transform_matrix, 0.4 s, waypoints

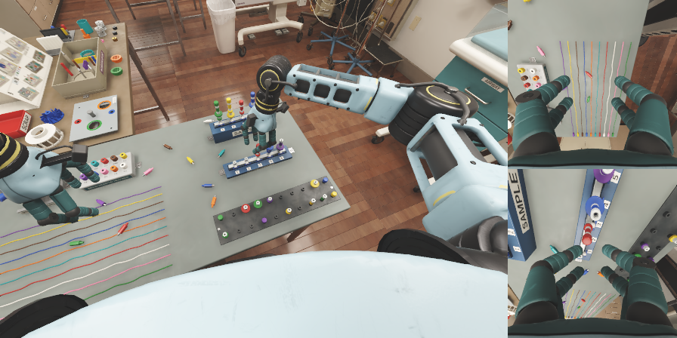R 477 -79 131, -10 20 -97, -89 -45 0, 26, tips 18 -21 130, 19 21 131, -19 21 131, -19 -21 131. L 314 305 253, 0 -1 -100, -98 -19 0, 61, tips 18 38 131, 19 -39 131, -19 -38 131, -19 38 131. Base. Head -10 60. Camera 119 -9 608, 49 -9 -87, -17 -99 0
right matrix: 0.443 -0.891 -0.101 0.477 -0.867 -0.455 0.202 -0.079 -0.226 -0.002 -0.974 0.131; gripper: 0.026; thumb: 0.018 -0.021 0.130; index: 0.019 0.021 0.131; middle: -0.019 0.021 0.131; ring: -0.019 -0.021 0.131
left matrix: 0.185 -0.983 0.000 0.314 -0.983 -0.185 -0.006 0.305 0.006 0.002 -1.000 0.253; gripper: 0.061; thumb: 0.018 0.038 0.131; index: 0.019 -0.039 0.131; middle: -0.019 -0.038 0.131; ring: -0.019 0.038 0.131
base: 0.000 0.000 0.000
head: -0.173 1.050

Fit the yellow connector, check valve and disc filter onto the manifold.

right matrix: 0.479 -0.859 -0.183 0.358 -0.804 -0.512 0.301 -0.169 -0.352 0.003 -0.936 0.124; gripper: 0.025; thumb: 0.018 -0.021 0.131
left matrix: 0.185 -0.983 0.000 0.314 -0.983 -0.185 -0.006 0.304 0.006 0.001 -1.000 0.253; index: 0.019 -0.038 0.131; middle: -0.019 -0.039 0.131
